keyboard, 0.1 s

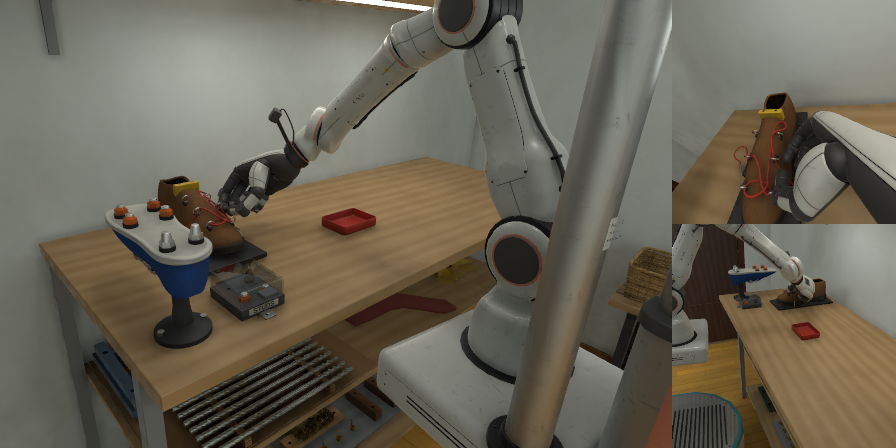R -227 373 947, -45 70 -55, -64 18 75, 2, tips 24 49 155, 26 84 156, 9 62 105, -14 57 94, -31 55 84. Base. Camera 445, 2 37 93, 100 -4 0

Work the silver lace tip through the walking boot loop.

> i1 e2 x2 thumb 0 1 0 index 0 -1 0 middle 0 0 -2 ring 0 0 -2 little 0 1 -3
